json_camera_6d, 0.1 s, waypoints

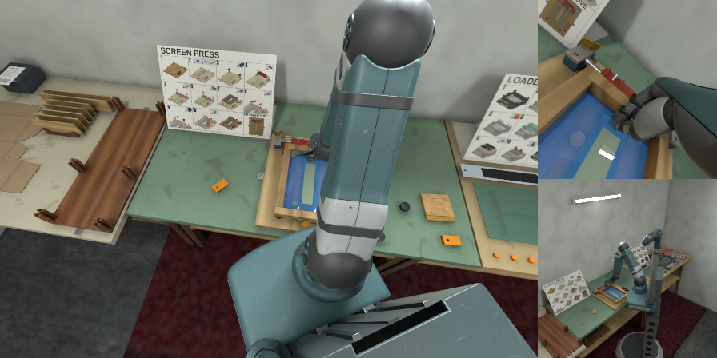R 154 -77 891, -3 50 86, 16 -85 50, 0, tips 17 44 123, 25 53 125, 6 45 122. Base. Camera 766, 0 -50 -86
{"arm": {"position": [0.154, -0.077, 0.891], "rotation": [-0.986, -0.154, 0.057, 0.162, -0.851, 0.499], "gripper": 0.000, "thumb": [0.017, 0.044, 0.123], "index": [0.025, 0.053, 0.125], "middle": [0.006, 0.045, 0.122]}, "base": [0.000, 0.000, 0.000]}

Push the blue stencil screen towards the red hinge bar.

{"arm": {"position": [0.156, -0.090, 0.898], "rotation": [-0.986, -0.157, 0.054, 0.163, -0.847, 0.506], "gripper": 0.000, "thumb": [0.015, 0.044, 0.123], "index": [0.024, 0.050, 0.124], "middle": [0.006, 0.049, 0.124]}, "base": [0.000, 0.000, -0.001]}
